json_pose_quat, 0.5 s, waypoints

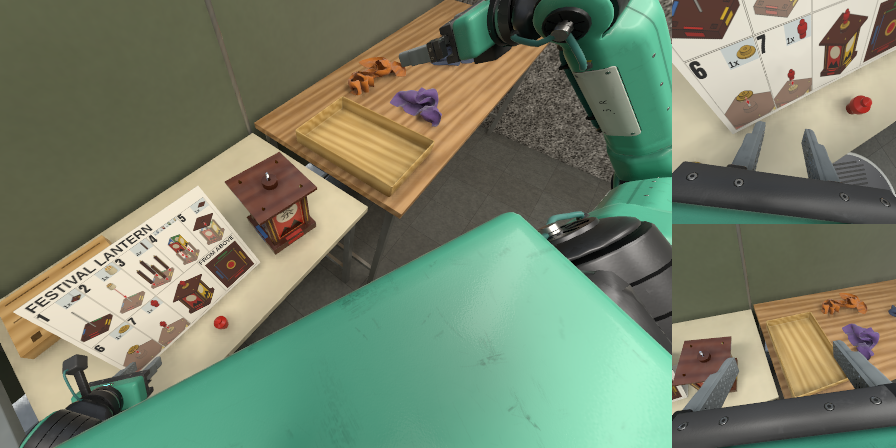R 469 -399 594, 85 0 -53, 14 -97 22, 110. L 366 324 113, 55 -15 -82, -27 -96 0, 43. Base. Camera 114 -33 800, 48 -25 -84, -46 -89 0
{"right": {"position": [0.469, -0.399, 0.594], "rotation": [0.061, 0.868, 0.116, 0.479], "gripper": 0.110}, "left": {"position": [0.366, 0.324, 0.113], "rotation": [0.039, 0.945, -0.130, 0.296], "gripper": 0.043}, "base": [0.000, 0.000, 0.000]}

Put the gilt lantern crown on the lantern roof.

{"right": {"rotation": [0.061, 0.868, 0.115, 0.479]}, "left": {"position": [0.296, 0.475, 0.072], "rotation": [0.026, 0.942, -0.077, 0.324]}}
